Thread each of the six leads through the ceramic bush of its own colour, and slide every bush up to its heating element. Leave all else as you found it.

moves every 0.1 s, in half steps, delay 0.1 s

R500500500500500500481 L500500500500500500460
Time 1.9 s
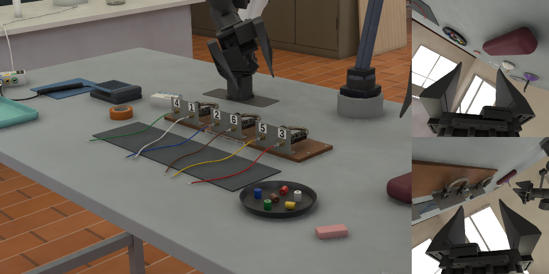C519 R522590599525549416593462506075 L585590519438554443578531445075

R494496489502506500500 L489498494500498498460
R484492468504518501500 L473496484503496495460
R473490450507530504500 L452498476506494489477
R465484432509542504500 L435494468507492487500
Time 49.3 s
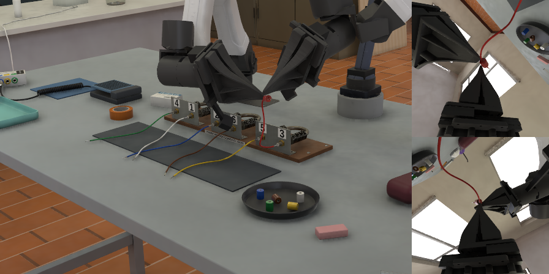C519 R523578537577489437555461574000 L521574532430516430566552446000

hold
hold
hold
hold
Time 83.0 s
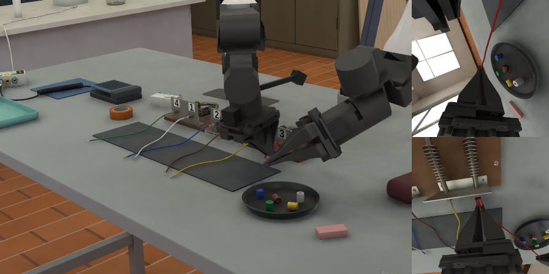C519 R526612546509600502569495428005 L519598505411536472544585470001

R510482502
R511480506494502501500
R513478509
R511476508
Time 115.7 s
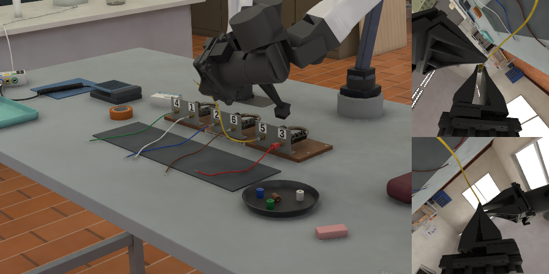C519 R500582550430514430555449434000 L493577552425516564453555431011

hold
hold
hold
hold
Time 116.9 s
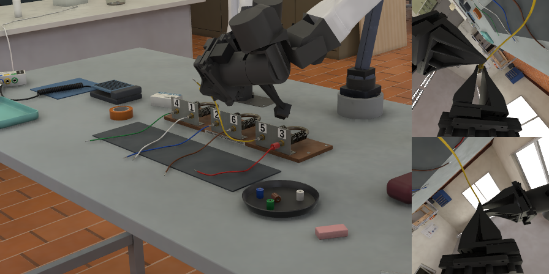C519 R500582550429514431555449433000 L494578552425517564453555431011

hold
R496492501498504502500
hold
hold
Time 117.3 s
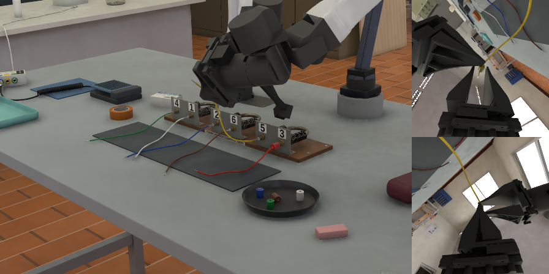C519 R500582550429514431555449433000 L494579552426519564454555431024

hold
hold
hold
hold
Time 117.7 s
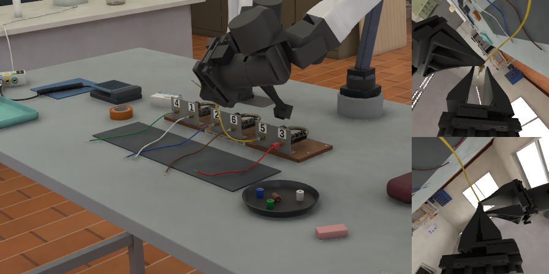C519 R500582550429514431555449433000 L494579552426519564453555431024

hold
R503490495495500497500 L484480499489496514500
R510490492493496494500 L465474499478492526500
R513490488491494492500 L451464500468488536500
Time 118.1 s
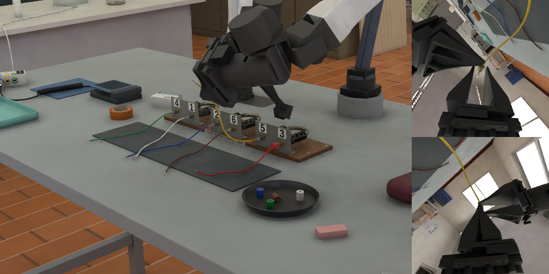C519 R500582550429514431555449434000 L494579552425519564453554430024

R515490489490494490500 L441458500462486545500
L448460504467490540500
hold
L475470495483494523500
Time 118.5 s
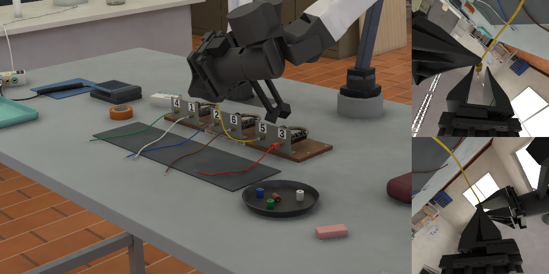C519 R501581550430514430554446435000 L488576553421516559450538422024

L483476493
hold
R507492493 L488480498494498511476
L490480498494498511500
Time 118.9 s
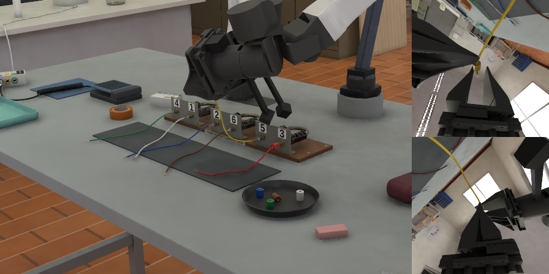C519 R501581550430514430554446436000 L487576553420515558450535421008

hold
hold
hold
hold
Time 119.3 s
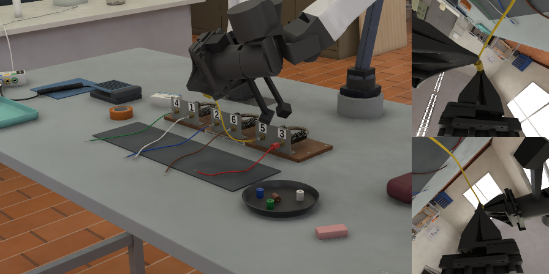C519 R501581550430514430554446436000 L487576553420515558450534421000

R507492493496496497512 L492482498
R509490494497496495540 L493484496494498509500
R517490497504494493500
R526490501513490488500 L493488494496498507500
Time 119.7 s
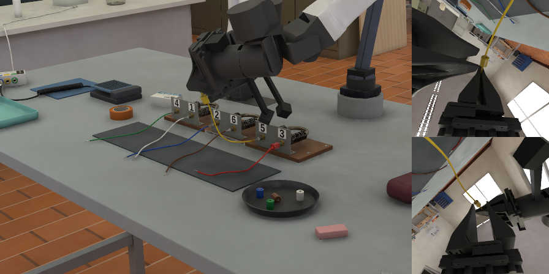C519 R501582550430514430554446436040 L487576552420514558449534421000

R534494505524486482500 L496500487507500497500
R540498506531484478500 L499514475519502486500
R536516505542482474500 L502520462531506478500
R531546508552482474500 L503524445543508470500
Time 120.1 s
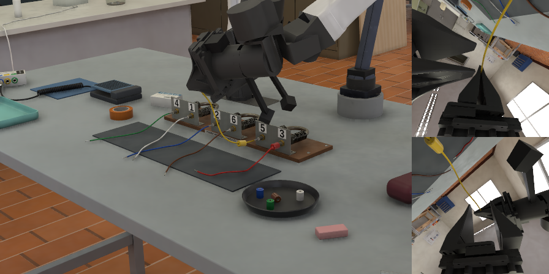C519 R504580549435526428553448433040 L487575551420513559449538422000

R524564515560482473500 L507532436548508465500
R521568518565480472500 L512532439551510461500
R519570518567480471500 L513524447550512465500
R522570523569478469500 L510512453549514471500
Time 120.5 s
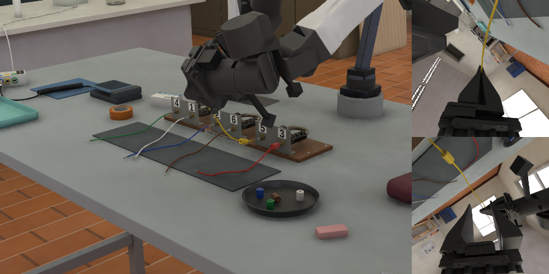C519 R506584548445548431554457427040 L487578540422512562455557432000

R524564523569476471500 L510510451548514473500
R525558526567476471500 L510510449549512471500
R525554529565476470500 L511512443549512471500
R526550532565476470500 L509508436546508473500
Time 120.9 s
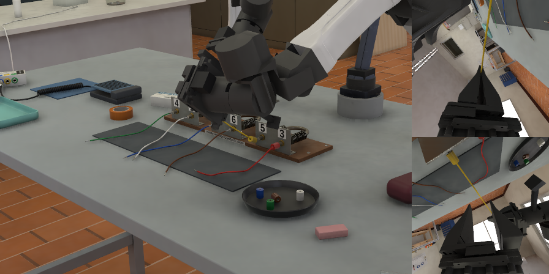C519 R508589547458569442556469423040 L488581534427508568461576449000

R526548534565476470500 L507500436539506477500
R526544532563476470500 L504494440532504484500
R528542532563476470500 L500484447520500494500
R526540534563476470500
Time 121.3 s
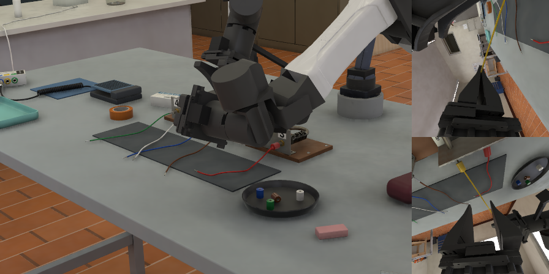C519 R510594547472586457560480422040 L490584529432505573471590467000

R525538536563476470500
R523534537563478470500
R523532539563478470500
R522528541561478470500
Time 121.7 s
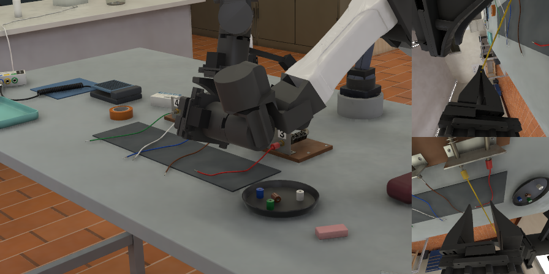C519 R513597546486596475565490425040 L491583529434503575472591471001

R522526541557480473500
R520524545552482476500
R516518542543486480500
hold
